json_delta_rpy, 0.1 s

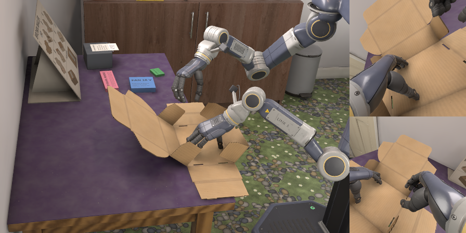R 576 -103 117, 0 38 -93, 98 20 8, 36, tips 15 21 124, 21 72 125, 4 73 125, -13 73 122, -28 74 110. L 551 44 16, 3 -16 -99, -100 1 -3, 90, tips 16 7 125, 21 -99 126, 5 -98 124, -13 -100 122, -28 -100 105. Base. Camera 968 1250 876, -21 -83 -51, -98 21 7

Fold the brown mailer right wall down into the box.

{"right": {"position": {"x": 1.3, "y": 0.1, "z": -0.1}, "rotation": {"roll": -0.9, "pitch": -0.7, "yaw": 3.8}}, "left": {"grip": 0.91, "thumb": {"thumb_x": 0.0, "thumb_y": -1.0, "thumb_z": 0.0}, "index": {"index_x": 0.0, "index_y": 1.0, "index_z": 0.0}}}
